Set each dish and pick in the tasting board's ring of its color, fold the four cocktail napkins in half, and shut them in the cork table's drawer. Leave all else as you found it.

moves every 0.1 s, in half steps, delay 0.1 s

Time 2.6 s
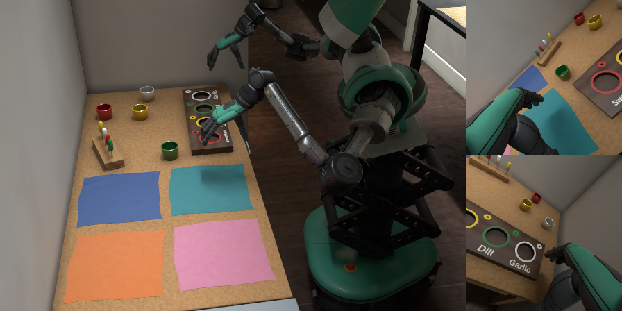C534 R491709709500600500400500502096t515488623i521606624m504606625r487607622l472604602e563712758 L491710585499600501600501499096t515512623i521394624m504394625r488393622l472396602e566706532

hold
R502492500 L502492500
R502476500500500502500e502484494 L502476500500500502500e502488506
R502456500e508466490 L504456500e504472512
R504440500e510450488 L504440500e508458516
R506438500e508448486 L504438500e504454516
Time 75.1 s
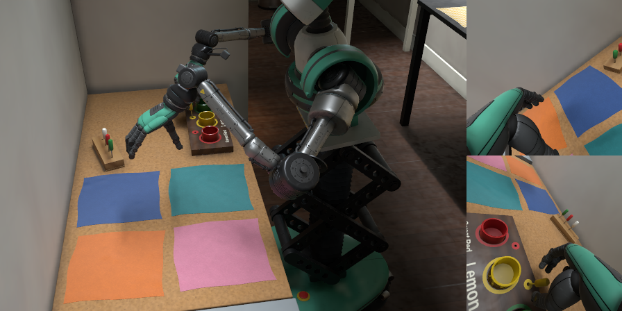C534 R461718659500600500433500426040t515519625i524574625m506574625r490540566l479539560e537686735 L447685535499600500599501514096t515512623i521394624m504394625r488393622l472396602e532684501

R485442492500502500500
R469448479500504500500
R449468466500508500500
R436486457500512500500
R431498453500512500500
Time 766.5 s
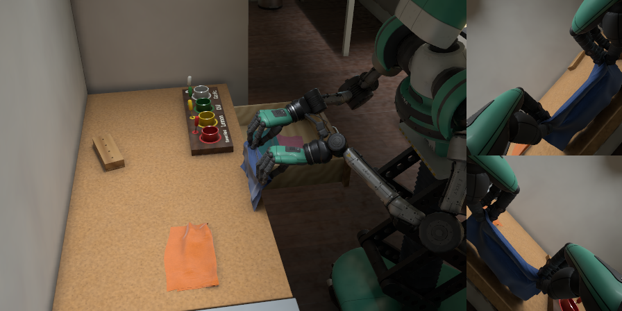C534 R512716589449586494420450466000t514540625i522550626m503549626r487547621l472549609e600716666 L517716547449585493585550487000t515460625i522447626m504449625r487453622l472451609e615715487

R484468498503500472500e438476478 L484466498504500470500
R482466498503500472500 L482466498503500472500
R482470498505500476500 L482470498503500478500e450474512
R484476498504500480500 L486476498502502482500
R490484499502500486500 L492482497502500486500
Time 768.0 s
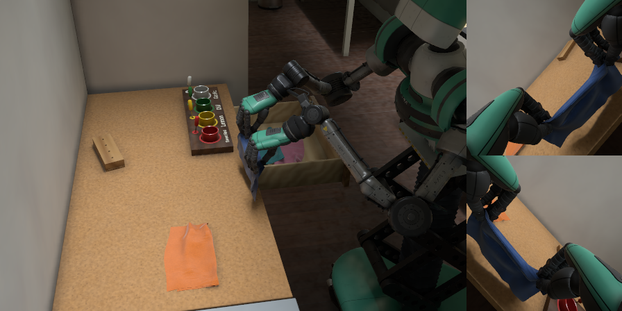C534 R508708588474597497410475465000t514540625i522551626m503549626r487547621l472549609e584709659 L512707547474597496596525487000t515459625i522447626m504449625r487453622l472451609e600708491

B499497500
B497490500
B495482500
B493474500
B491467500
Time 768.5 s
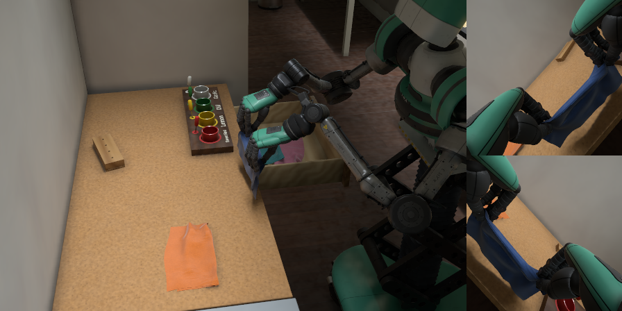C534 R508708592474597498410475464000t514540625i522551626m503549626r487547621l472549609e585709662 L513708551474597497596525488000t515459625i522447626m504449625r487453622l472451609e601708495

B488460500
B487455500
B485450500
B485447500
B484444500
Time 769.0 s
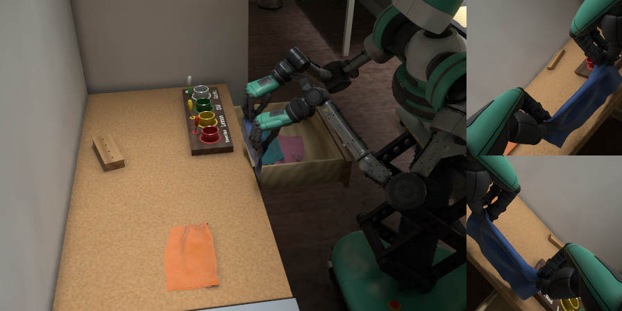C534 R512708615474597498410475465000t514540625i522551626m503549626r487547621l472549609e588709683 L517708574474597497596525487000t515459625i522447626m504449625r487453622l472451609e604708515

B484443500
B483442501
B483444501
B484446500
B486450500
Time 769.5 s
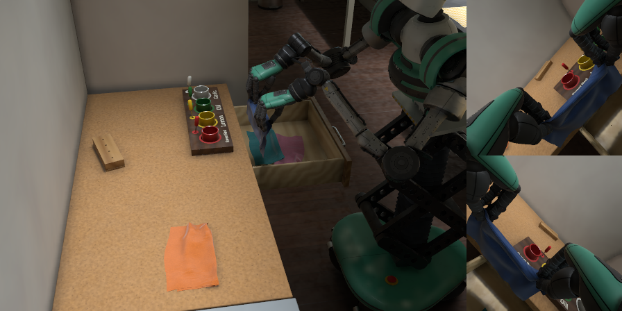C534 R517707647474597497410475464000t514540625i522551626m503549626r487547621l472549609e594709717 L522707606474597496596525488000t515459625i522447626m504449625r487453622l472451609e610708550

B487454500
B489460500
R500500498 B490467500
B492474500
B494482500
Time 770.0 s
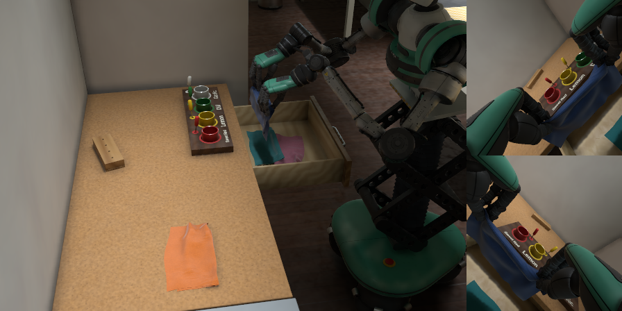C534 R520708666474597497410475464000t514540625i522551626m503549626r487547621l472549609e596709735 L525707625474597496596525488000t515459625i522447626m504449625r487453622l472451609e612708567

B497490500
hold
hold
hold
hold
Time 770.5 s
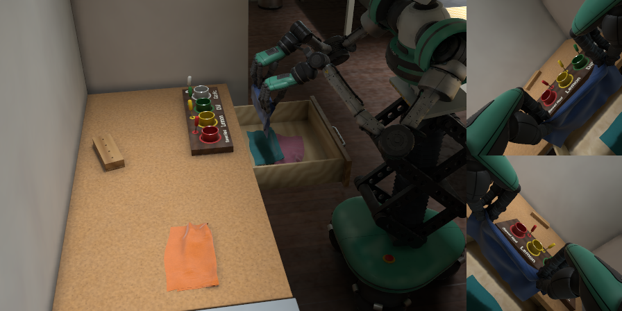C534 R520708669474597497410475464000t514540625i522551626m503549626r487547621l472549609e597709740 L525708628474597496596525488000t515459625i522447626m504449625r487453622l472451609e613708572

hold
hold
hold
hold
hold
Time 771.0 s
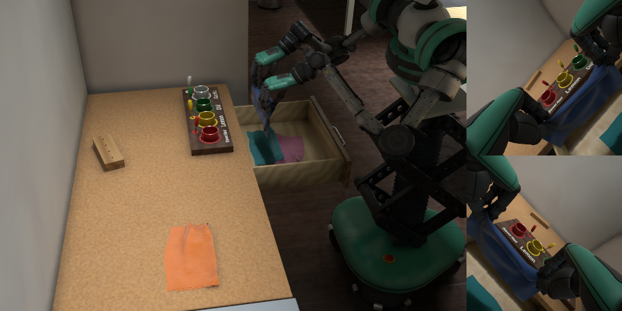C534 R521708669474597497410475464000t514540625i522551626m503549626r487547621l472549609e597709740 L525707628474597496596525488000t515459625i522447626m504449625r487453622l472451609e613708572

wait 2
R498504500 L498504500
R496508500 L496510500
R492518499500500502500 L492520499500500502500
R486524498 L488526499
R484532500500500504500 L484530498500500504500
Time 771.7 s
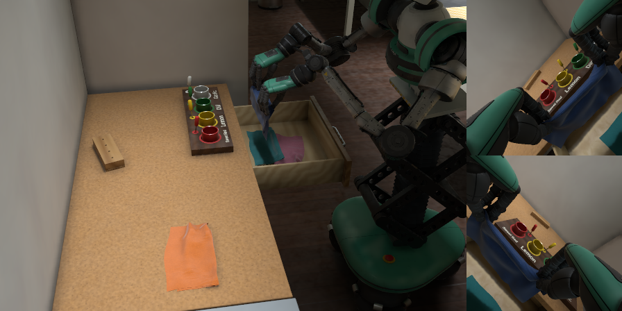C534 R519710669473596497410474464000t514540625i522551626m503549626r487547621l472549609e598710740 L524710628473596496596526488000t515459625i522447626m504449625r487453622l472451609e614709572

R484532500 L482532498
R484534500500500504500 L484534498500500504500
R482530498 L486534498
R484532498500500504500 L486532498500500504500
R486532498 L484534498
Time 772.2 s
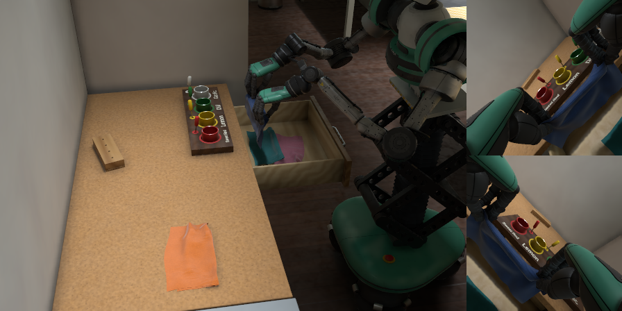C534 R515718668471596497411472465000t514540625i522551626m503549626r487547621l472549609e600712740 L520718627471596496595528487000t515459625i522447626m504449625r487453622l472451609e616711573

R488534501500500504500 L486534498500502504500
R488534501 L488536499
R492536501500500504500 L492536499500500504500
R494536499 L494538499
R496536500 L496536500
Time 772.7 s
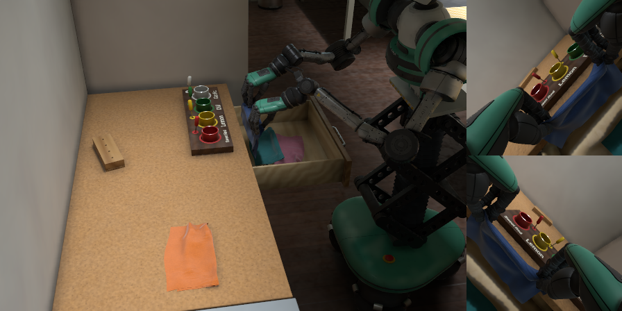C534 R512727668468595497412469464000t514540625i522551626m503549626r487547621l472549609e602713739 L517728627468595496594531487000t515459625i522447626m504449625r487453622l472451609e619712574

R496536500500500502500 L496536498500500502500
R498536500500500504500 L496536498500500504500
R500536500 L498538498
R504534500500500504500 L500536500500500504500
R508536501 L504536500
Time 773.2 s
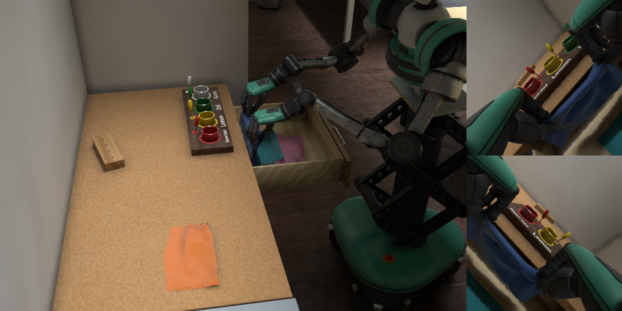C534 R511736668466594496412467465000t515540625i522551626m503549626r487547621l472549609e606716739 L516737627467594496594532487000t515459625i522447626m504449625r487453622l472451609e622715574

R514534502 L510538501500500502500
R518532502500500502500 L514534502500500502500
R522528503 L520532502e521508494
R524528503500500502500 L522530501500500502500e521506492
R526526505500500502500 L524530501500500504500
